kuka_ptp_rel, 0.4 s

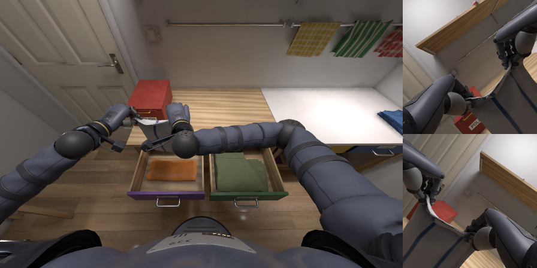R joints 68 10 -88 116 -3 -91 82, 504 110 446, 57 17 -80, 77 22 59, 0, tips 13 42 124, 22 51 126, 3 51 125, -13 47 122, -27 49 110. L joints -2 65 -6 136 21 -40 46, 503 256 443, 57 -16 -81, -78 22 -59, 0, tips 15 -40 125, 22 -52 126, 3 -52 126, -12 -47 122, -27 -49 109. Torso joints 780. Base. Head 0 52. Camera 125 1 830, 62 0 -79, 0 -100 0

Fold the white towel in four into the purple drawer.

R: PTP_REL {A1 0.01, A2 0.04, A3 0.02, A4 0.07, A5 0.00, A6 -0.03, A7 -0.07}
L: PTP_REL {A1 -0.18, A2 0.03, A3 0.16, A4 -0.02, A5 -0.01, A6 0.14, A7 0.03}
SET_base({forward 0.2, left 0.0, turn_left 0.60})
